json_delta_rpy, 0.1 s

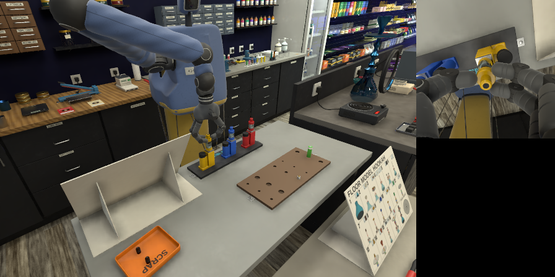R 571 -165 148, -1 0 -100, -13 -99 0, 17, tips 0 -23 158, 15 17 160, -15 17 160. Base. Camera 1379 -538 640, -80 37 -48, 44 89 -5

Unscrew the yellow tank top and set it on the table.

{"arm": {"position": {"x": 1.8, "y": 3.4, "z": 6.3}, "rotation": {"roll": 0.0, "pitch": 0.0, "yaw": -2.0}, "grip": 0.02, "index": {"index_x": 0.0, "index_y": -0.9, "index_z": -1.1}, "middle": {"middle_x": 0.0, "middle_y": 1.0, "middle_z": 0.5}}}
